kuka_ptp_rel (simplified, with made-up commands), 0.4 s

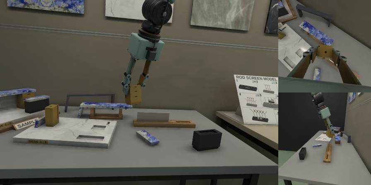R joints 48 42 113 106 -7 -93, 564 -649 1029, 18 -37 -91, -89 -46 1, 59. Torso joints 266. Camera 627 94 1151, -12 -97 -19, -99 11 7

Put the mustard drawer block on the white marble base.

PTP_REL {A1 -9.41, A2 2.08, A3 -2.85, A4 -0.17, A5 -11.96, A6 21.51}
GRIP(45.6)
